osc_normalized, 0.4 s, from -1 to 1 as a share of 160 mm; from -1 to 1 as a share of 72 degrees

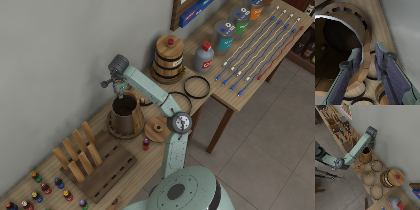R 793 29 188, 9 1 -100, 99 9 9, 27. Base. Camera -23 193 1496, 46 -21 -86, -33 -94 6

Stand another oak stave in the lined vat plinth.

[-0.040, 0.019, 0.177, 0.000, 0.000, -0.008, 0.55, 0.000, 0.000, 0.000]
